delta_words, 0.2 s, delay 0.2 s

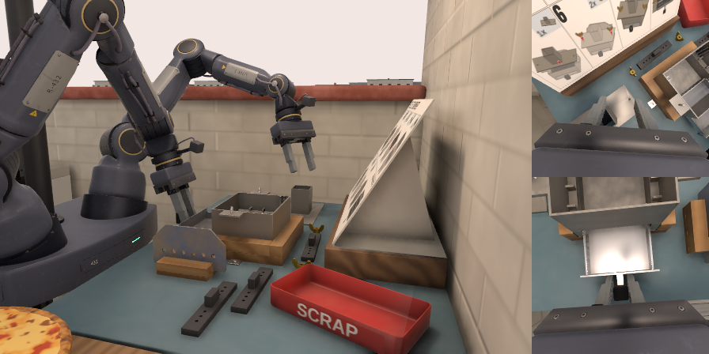R -179 268 872, 33 94 -10, -29 0 -96, 24. L 96 171 1002, 25 89 -38, -84 0 -55, 50. Camera 1154, 0 20 98, 100 -1 0

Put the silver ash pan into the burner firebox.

R right 58 down 1 near 18 tipaway 0 close 23 L right 0
